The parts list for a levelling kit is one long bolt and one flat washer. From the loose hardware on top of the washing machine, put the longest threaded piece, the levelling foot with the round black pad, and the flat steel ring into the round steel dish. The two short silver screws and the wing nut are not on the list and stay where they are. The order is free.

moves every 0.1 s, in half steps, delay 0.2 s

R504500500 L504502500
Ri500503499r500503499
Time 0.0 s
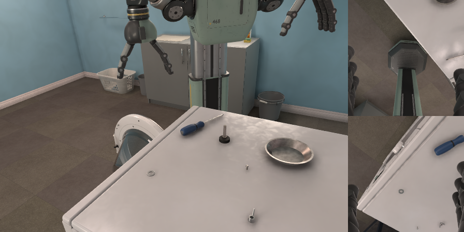C527 R473557435499600500597501523126t500425645i523574647m500574647r477574647e447471503 L597538452500600500402500478126t500576645i523426647m500426647r477426647e632461520

R502502498i500511495r500511495 L504502498
Ri500517491r500517491
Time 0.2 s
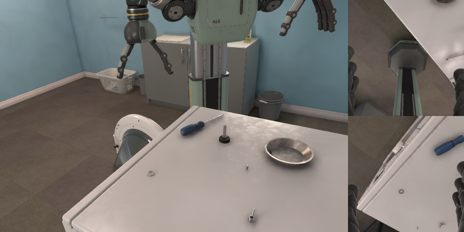C527 R473557435499600500597501523126t500425645i523574647m500574647r477574647e447471503 L597538452500600500402500478126t500576645i523426647m500426647r477426647e632461520

Ri500521487r500521487
R504500500i500517489r500517489 L502502500
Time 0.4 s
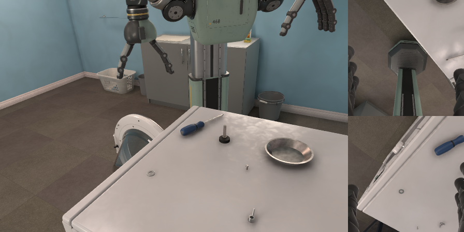C527 R473557435499600500597501523126t500425645i523582643m500574647r477582643e447471503 L597538452500600500402500478126t500576645i523426647m500426647r477426647e632461520

Ri500512492r500512492
Ri500507494r500507494
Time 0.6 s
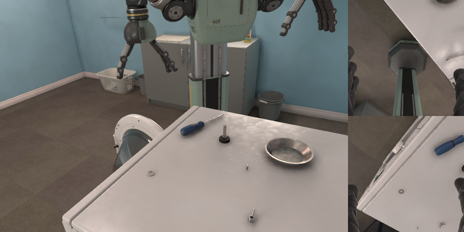C527 R473557435499600500597501523126t500424645i523595635m500574647r477595635e447471503 L597538452500600500402500478126t500576645i523426647m500426647r477426647e632461520

Ri500504496r500504496
hold
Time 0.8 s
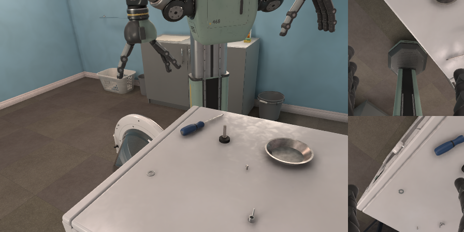C527 R473557435499600500597501523126t500424645i523600631m500574647r477600631e447471503 L597538452500600500402500478126t500576645i523426647m500426647r477426647e632461520

R500508500494500498500t500504500m500496500
R494518502484500497500t500507500m500493500e458512535
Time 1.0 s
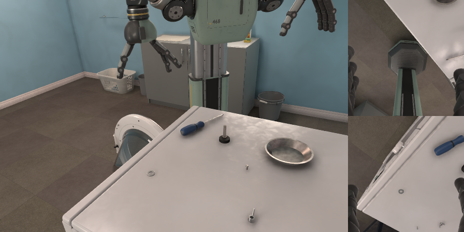C527 R473557435499600500597501523126t500424645i523602629m500574647r477602629e447471503 L597538452500600500402500478126t500576645i523426647m500426647r477426647e632461520

R486530505474500494500t500510500m500490500e433528553 L502502500
R485536509467500492500t500511500m500490500
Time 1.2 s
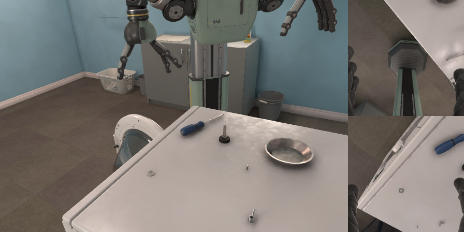C527 R472559435501600494597501523124t500428645i523602629m500570647r477602629e443472506 L597538451500600500402500478126t500576645i523426647m500426647r477426647e632461520

R485540509465500490500t500510500m500490500
R484540507463500490500t500508500m500489500
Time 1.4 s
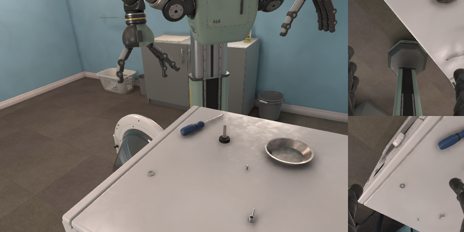C527 R470563436503598482597501523111t500434645i523602629m500563647r477602629e434477513 L597538452500600500402500478126t500576645i523426647m500426647r477426647e632461520

R490534505469500492500t500506499m500489499
R498524502480500495500t500506499m500489499
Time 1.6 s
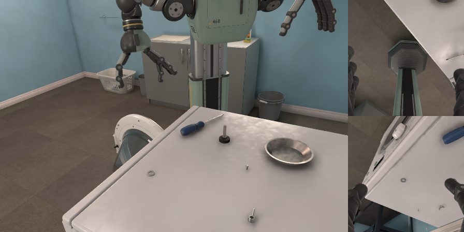C527 R468567437507595469597500523100t500439646i523603629m500557647r477602629e424488520 L596538452500600500402500478126t500576645i523426647m500426647r477426647e632461520

R498516500488500499500t500506499m500490498
R500514500490500499500t500507500m500489495
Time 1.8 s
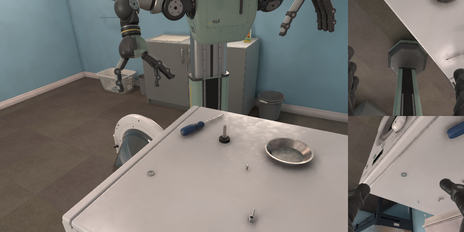C527 R467569437509591461597500523090t500442645i523603629m500550646r477602629e419498524 L596538452500600500402500478126t500576645i523426647m500426647r477426647e633461520

R508514497488498499500t500508500m500489490e481562519
R506516496488498499500t500509500m500489487e490504529
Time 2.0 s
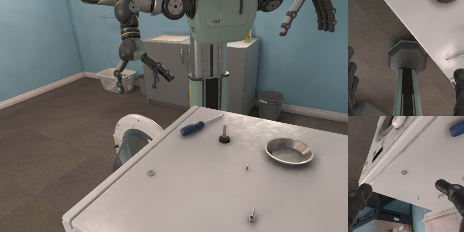C527 R466571437510590457597500523080t500446645i523603629m500544645r477602629e417505526 L597538452500600500402500478126t500576645i523426647m500426647r477426647e633461520

R496522494484500497500t500509496m500490489e495462544
R493534490480500493500t500509493m500490493e495458552
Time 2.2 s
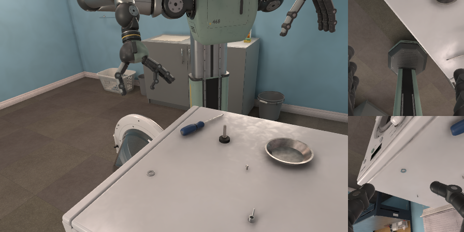C527 R466572437511588453597501524068t500450645i523603629m500536637r477602629e416507528 L597538452500600500402500478126t500576645i523426647m500426647r477426647e633461520

R493542486475500492500t500509490m500491497e497466546
R500548466t500509488m500497499
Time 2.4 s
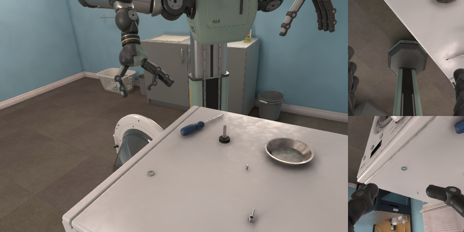C527 R465576436513584447597500524056t500456642i523603629m500530631r477602629e415503533 L597538452500600500402500478126t500576645i523426647m500426647r477426647e633461520

R508554437500502500500t500510489m500496500
R515556425512502503500t500510493m500498500
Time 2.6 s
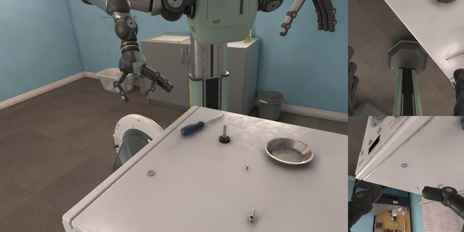C527 R464580434514580441597500523046t500462636i523603629m500526630r477602629e415504534 L597538452500600500402500478126t500576645i523426647m500426647r477426647e632461520

R517544431516500503500t500508497e529654418
R520534439518500503500t500505501
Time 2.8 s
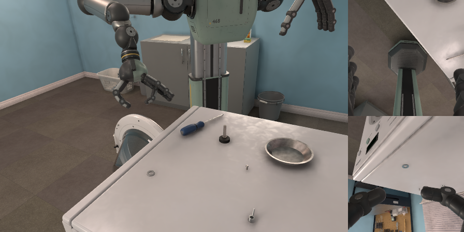C527 R465586426513582444597500523039t500468629i523603629m500524630r477603629e415521525 L597538452500600500402500478126t500576645i523426647m500426647r477426647e632461520

R522528442518500505500t500497503
R526534436520500507500t500503500
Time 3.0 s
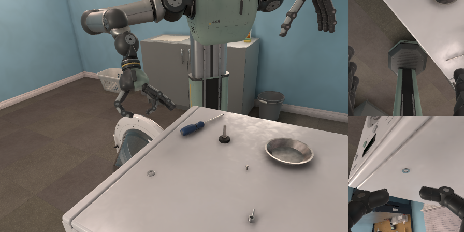C527 R466590419513585450597498523034t500472628i523603629m500524630r477603629e420536516 L596538451500600500402500478126t500576645i523426647m500426647r477426647e632461520

R529538428523500509500e585534396
R529544424525500508500t500504499e587496398
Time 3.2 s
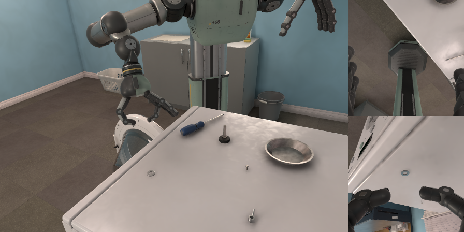C527 R469594413512589456597498523035t500471630i523603629m500524630r477603629e428544505 L597538452500600500402500478126t500576645i523426647m500426647r477426647e632461520

R525546420524500506500e592472402
R521548428522500507500e592464414 L502502498
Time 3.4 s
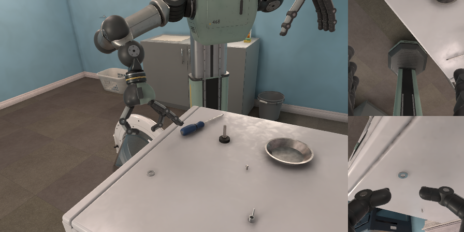C527 R472599405510593465597498524032t500474629i523603629m500524630r477603629e438544493 L597538452500600500402500478126t500576645i523426647m500426647r477426647e633461520

R516546441516500507500e586462430
R509538457510502505500e573470447
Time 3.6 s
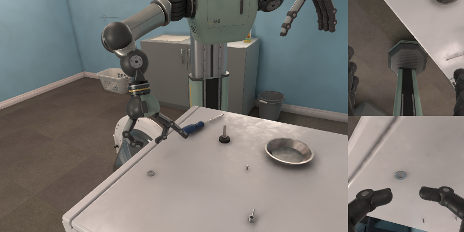C527 R474604397509596474597497524032t500475629i523603629m500524630r477603629e449540483 L597538451500600500402500478126t500576645i523426647m500426647r477426647e633461520

R504532472506502504500
R503522484504502502500
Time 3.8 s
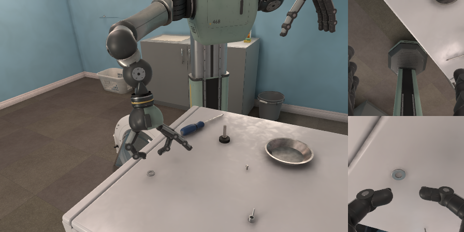C527 R475609392508597479597498524031t500475629i523603629m500524630r477603629e457536477 L597538451500600500402500478126t500576645i523426647m500426647r477426647e633461520

hold
R502502500
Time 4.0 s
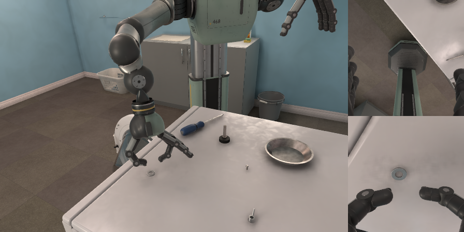C527 R475611390507598481597498523031t500475629i523603629m500524630r477603629e462536474 L597538452500600500402500478126t500576645i523426647m500426647r477426647e633461520

hold
hold
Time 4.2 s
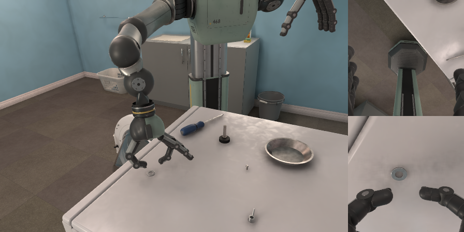C527 R475612390507598481597498523031t500475629i523603629m500524630r477603629e463536474 L597538451500600500402500478126t500576645i523426647m500426647r477426647e633461520

hold
hold
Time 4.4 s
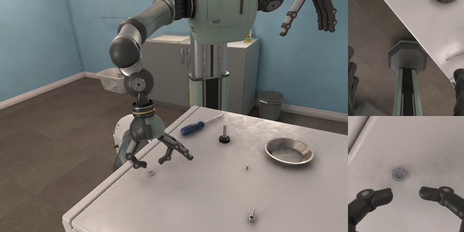C527 R475612390507598480597498523031t500475629i523603629m500524630r477603629e462536474 L597538452500600500402500478126t500576645i523426647m500426647r477426647e633461520

R504500502
hold
R504500502
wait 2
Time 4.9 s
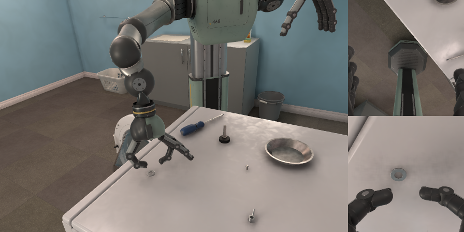C527 R476612390507598480597498523031t500475629i523603629m500524630r477603629e462536474 L597538452500600500402500478126t500576645i523426647m500426647r477426647e633461520

R502502502
R500504500
R496508500
R496510498500498500500
